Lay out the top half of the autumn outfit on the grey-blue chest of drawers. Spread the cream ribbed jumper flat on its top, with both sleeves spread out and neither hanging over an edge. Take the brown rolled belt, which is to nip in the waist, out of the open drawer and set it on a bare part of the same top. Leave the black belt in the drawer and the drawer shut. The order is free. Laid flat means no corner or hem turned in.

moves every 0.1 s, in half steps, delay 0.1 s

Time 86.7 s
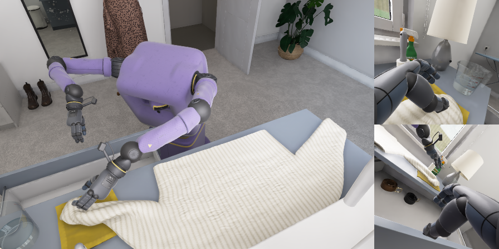C542 R380676429506594466515466407055t517505606i526575607m507575607e327640525 L411663348419559494499509600047t517491605i526428606m507428606e507637421

hold
L501496508
hold
hold
hold
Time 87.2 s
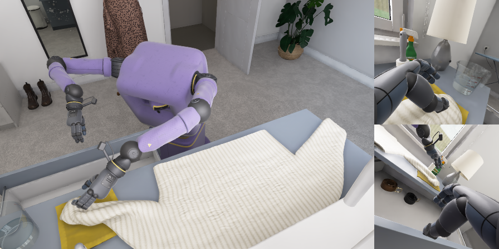C542 R380676430506594466515466407055t517505606i526575607m507575607e327640525 L411662348419559494499509600047t517491605i526428606m507428606e507636421

L502506498500500498500t500488500i500512500m500512500
L503518490501500494500
L502532482499498490500t500488500i500512500m500512500
L501540476498496488500t500499500i500501500m500501500
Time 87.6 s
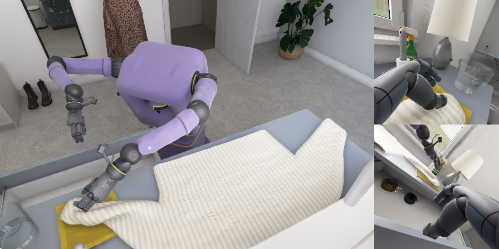C542 R380676429506594466515466407055t517505606i526575607m507575607e327640525 L411667345422562494499509600025t517481606i526439606m507439606e504639421

L501546480500496488500t501490498i500507498m500504499
L501546490499498492500t500498500i500503500m500503500
L502538498t500497500
L504528503t500494499i500505499m500502500
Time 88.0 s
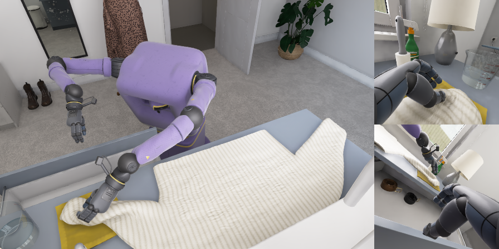C542 R380676429506594466515466407055t517505606i526575607m507575607e327640525 L411677342426567492498509600017t517476605i526443606m507443606e499646420

L503522505t499500500i500500501m500500501
L503520505t500493498i500506498m500503499
L503516505t500503501i500499501m500499501
L503516506t500503501
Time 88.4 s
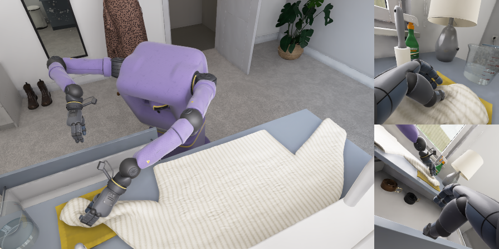C542 R380676429506594466515466407055t517505606i526575607m507575607e327640525 L411682342426567492498509600011t517472604i526446606m507446606e499648420

L503516506e490510499
L503516505e490510501
L501508504i500499500m500499500
hold
